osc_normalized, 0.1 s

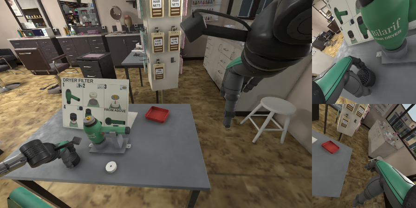R 425 -24 355, 0 0 -100, 100 0 0, 96, tips 15 -12 123, 21 106 124, 4 106 125, -13 107 122, -28 104 102. L 281 533 24, -1 0 -100, -65 -76 1, 56, tips 14 -9 124, 24 -80 126, 6 -81 126, -10 -43 56, -22 -42 51. Base. Camera 144 34 542, 74 33 -59, 37 -93 -5

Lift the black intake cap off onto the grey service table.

[0.000, 0.000, 0.000, 0.000, 0.000, 0.000, -1.00, 0.000, 0.000, 0.000, 0.000, 0.000, 0.000, 0.000, 0.000, 0.000, 0.000, 0.000, 0.000, 0.000, 0.000, 0.000, 0.000, 0.000, 0.000, 0.000, 0.000, 0.000, -0.47, 0.006, 0.028, 0.000, 0.000, -0.029, 0.000, 0.000, -0.035, 0.000, 0.000, 0.006, 0.019, -0.004, -0.005, 0.015, 0.000, 0.000, 0.000]
